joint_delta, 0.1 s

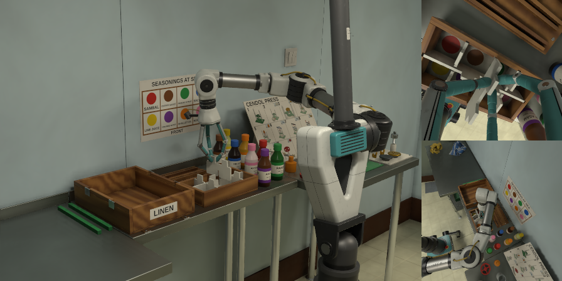R joints 110 17 -92 74 -85 100 -37, 604 -10 947, 1 -13 -99, 6 -99 13, 10, tips 0 -6 199, 11 8 199, -11 8 199. Torso joints 246. Base. Camera -880 1228 1555, 74 -61 -27, -64 -77 1

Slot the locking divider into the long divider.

R492501497505495493503490t500513495i498490498m501491498
